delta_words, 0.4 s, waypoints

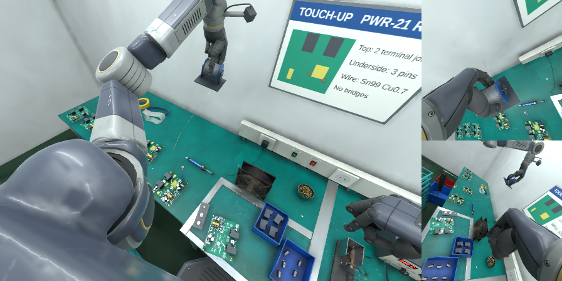R 284 366 91, -15 97 21, -55 -26 80, 0, tips 21 44 80, 17 46 124, 6 43 74, -10 40 66, -22 39 60. L 13 269 590, -22 96 -19, -35 -26 -90, 42, tips 14 -18 124, 23 -74 125, 6 -74 126, -10 -43 56, -22 -42 51. Base. Head 35 48. Camera 768, 0 75 67, 100 0 0

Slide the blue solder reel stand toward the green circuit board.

R left 1 up 98 near 1 tipaway 0t500500500i499502500m500500500r500500501l500500501 L up 102 near 1 tipaway 0 close 15t505458485i498523494m499522491r500500500l500500500 B500500500 E500500
